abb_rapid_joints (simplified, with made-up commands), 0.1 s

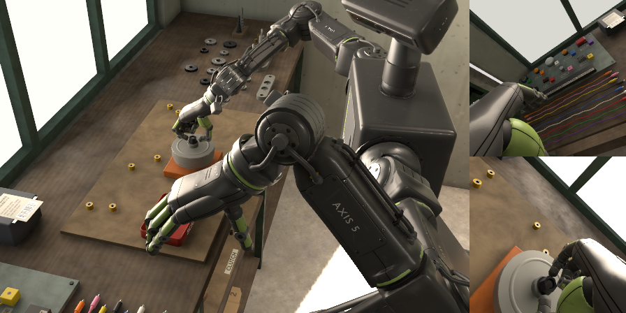R joints 94 65 -112 117 47 -56 72, 482 -281 105, -1 0 -100, 100 -6 -1, 16, tips 17 25 106, 17 68 107, 7 44 74, -10 40 66, -22 39 59. L joints 32 100 16 106 103 -98 19, 326 440 457, 0 0 -100, -100 0 0, 96, tips 15 12 123, 21 -106 124, 4 -106 125, -13 -107 122, -28 -104 102. Torso joints 398. Base. Camera 227 951 976, 9 -80 -59, -99 -12 1
T_ROB_R: MoveAbsJ [94.2,64.8,-112.2,116.5,46.7,-56.2,72.2], v10, fine, tool0;
T_ROB_R: g_MoveTo 15.6;
T_ROB_R: Set_thumb [17.1,25.5,106.1];
T_ROB_R: Set_index [17.1,68.3,107.3];
T_ROB_R: Set_middle [6.5,43.9,74.3];
T_ROB_R: Set_ring [-9.8,40.0,65.9];
T_ROB_R: Set_little [-21.5,39.3,59.3];
T_ROB_L: MoveAbsJ [32.0,100.2,16.2,106.2,103.0,-97.6,18.9], v10, fine, tool0;
T_ROB_L: g_MoveTo 96.0;
T_ROB_L: Set_thumb [15.0,12.0,123.1];
T_ROB_L: Set_index [21.1,-105.6,124.2];
T_ROB_L: Set_middle [4.0,-106.2,125.3];
T_ROB_L: Set_ring [-12.6,-106.9,121.5];
T_ROB_L: Set_little [-28.1,-104.4,102.2];
Set_torso [398.2];
Set_base [0.0,0.0,0.0];

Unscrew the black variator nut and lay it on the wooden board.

T_ROB_R: MoveAbsJ [92.7,56.9,-109.8,116.5,45.5,-77.3,99.8], v400, fine, tool0;
T_ROB_R: g_MoveTo 15.9;
T_ROB_R: Set_thumb [17.7,25.2,106.7];
T_ROB_R: Set_index [17.0,68.2,107.3];
T_ROB_R: Set_middle [6.5,43.9,74.5];
T_ROB_R: Set_ring [-9.8,40.2,65.2];
T_ROB_R: Set_little [-21.3,39.3,59.4];
T_ROB_L: MoveAbsJ [31.5,100.9,16.4,105.8,103.6,-97.2,18.7], v30, fine, tool0;
Set_torso [396.0];
Set_base [-0.1,-0.2,0.0];
